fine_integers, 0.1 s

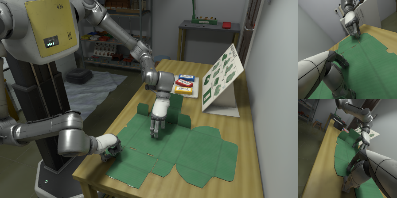R 486 -180 766, 7 20 -98, 34 92 21, 7, tips 17 34 122, 18 68 124, 7 47 80, -11 43 71. L 590 34 778, 1 -1 -100, -22 97 -1, 79, tips 11 -2 133, 26 -97 135, 7 -97 135, -11 -44 67. Base. Camera 875 -633 1403, -37 76 -54, 90 44 0
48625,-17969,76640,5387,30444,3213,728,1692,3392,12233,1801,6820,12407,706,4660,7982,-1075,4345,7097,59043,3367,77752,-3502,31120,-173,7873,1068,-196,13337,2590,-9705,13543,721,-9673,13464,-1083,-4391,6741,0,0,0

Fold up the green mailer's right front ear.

48688,-17156,76561,5339,30442,3224,692,1661,3380,12274,1787,6751,12416,702,4673,8006,-1074,4345,7107,58894,3593,76382,-3441,31202,-326,6363,1066,-884,13435,2590,-9605,13543,721,-9573,13564,-1083,-4388,6527,0,5,4
